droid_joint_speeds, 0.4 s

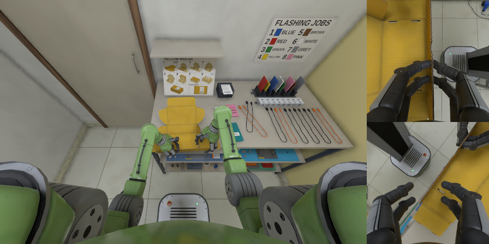R joints -2 -27 79 45 68 -139 20, 410 -120 95, -22 24 -95, 77 63 -2, 56, tips 18 -36 146, 18 35 146, -18 36 146, -18 -36 146. L joints -7 -28 50 76 63 -113 46, 410 49 49, 3 -44 -90, -100 0 -3, 0, tips 18 12 145, 18 0 143, -18 -1 143, -18 11 142. Torso joints 813. Base. Head 0 56. Camera 103 0 808, 56 0 -83, 0 -100 0

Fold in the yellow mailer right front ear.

[0.01, 0.15, -0.22, -0.03, -0.08, 0.10, -0.19, 0.56, 0.000, 0.000, 0.000, 0.000, 0.000, 0.000, 0.000, 0.000, 0.000, 0.000, 0.000, 0.000, 0.00, 0.00, 0.00, 0.00, 0.00, 0.00, 0.00, 1.00, 0.000, 0.000, 0.000, 0.000, 0.000, 0.000, 0.000, 0.000, 0.000, 0.000, 0.000, 0.000, 0.000, 0.000, 0.000, 0.000, 0.00, 0.00]
